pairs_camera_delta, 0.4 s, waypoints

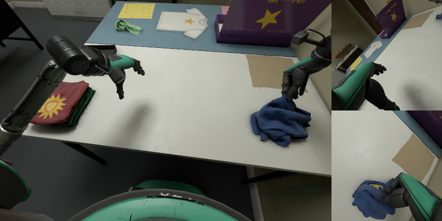R 430 -52 496, -5 93 35, 10 -35 93, 0, tips 15 38 125, 21 51 126, 2 48 126, -13 47 122, -28 49 109. L -119 -94 492, 6 47 88, -51 78 -38, 96, tips 15 13 123, 21 -106 124, 4 -106 126, -13 -107 121, -28 -104 103. Base. Head 6 51. Camera 1297, -1 -54 -84

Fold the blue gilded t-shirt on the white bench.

R: position x=-15 y=-25 z=-33 rotation rx=+9.3 ry=-0.3 rz=-1.6 thumb thumb_x=+4 thumb_y=+35 thumb_z=-16 index index_x=-3 index_y=-20 index_z=-9 middle middle_x=+2 middle_y=-9 middle_z=-5 ring ring_x=+0 ring_y=+1 ring_z=+0 little little_x=+0 little_y=+0 little_z=+0 | L: position x=+0 y=+0 z=+0 thumb thumb_x=+0 thumb_y=+0 thumb_z=+0 index index_x=+0 index_y=-1 index_z=+0 middle middle_x=+0 middle_y=+0 middle_z=+0 ring ring_x=+0 ring_y=+0 ring_z=+0 little little_x=+0 little_y=-3 little_z=-2 | base forward=+0 left=+0 turn_left=+0.0
